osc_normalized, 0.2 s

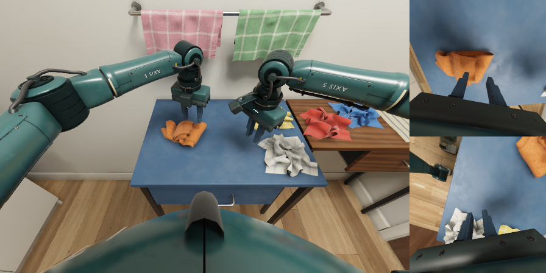R 453 -147 288, 1 1 -100, 82 57 2, 20. L 551 41 272, 0 0 -100, -34 -94 1, 40. Base. Head 0 48. Camera 108 0 666, 67 0 -74, 0 -100 0

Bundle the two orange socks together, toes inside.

[0.000, 0.000, 0.000, 0.000, 0.000, 0.000, 0.63, 0.012, -0.050, -0.057, 0.000, 0.001, -0.049, 0.27, 0.000, 0.000, 0.000, 0.000, 0.000]
